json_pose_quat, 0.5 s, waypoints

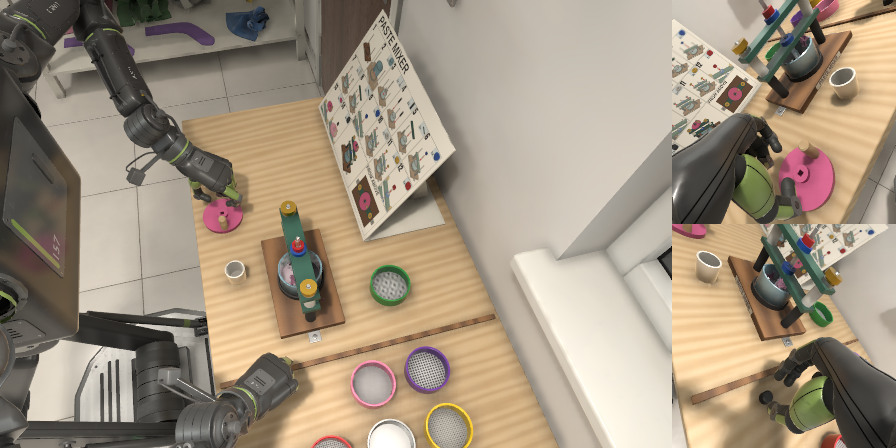R 320 -213 52, 2 2 -100, 77 64 3, 26, tips 15 26 125, 23 67 126, 6 68 125, -10 41 66, -21 39 60. L 291 193 50, 5 -4 -100, -86 51 -7, 20, tips 16 -22 106, 17 -72 107, 6 -44 74, -10 -40 66, -21 -39 60. Base. Camera 366 -435 916, 15 51 -85, 97 -26 2
{"right": {"position": [0.320, -0.213, 0.052], "rotation": [0.005, 0.423, 0.906, 0.016], "gripper": 0.026, "thumb": [0.015, 0.026, 0.125], "index": [0.023, 0.067, 0.126], "middle": [0.006, 0.068, 0.125], "ring": [-0.010, 0.041, 0.066], "little": [-0.021, 0.039, 0.060]}, "left": {"position": [0.291, 0.193, 0.050], "rotation": [0.012, -0.496, 0.867, -0.033], "gripper": 0.020, "thumb": [0.016, -0.022, 0.106], "index": [0.017, -0.072, 0.107], "middle": [0.006, -0.044, 0.074], "ring": [-0.010, -0.040, 0.066], "little": [-0.021, -0.039, 0.060]}, "base": [0.000, 0.000, 0.000]}

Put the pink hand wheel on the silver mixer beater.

{"right": {"position": [0.320, -0.212, 0.052], "thumb": [0.015, 0.027, 0.124], "little": [-0.021, 0.039, 0.059]}, "left": {"position": [0.291, 0.193, 0.040], "rotation": [0.013, -0.496, 0.868, -0.029], "index": [0.017, -0.072, 0.108], "middle": [0.006, -0.044, 0.075], "ring": [-0.010, -0.040, 0.067]}}
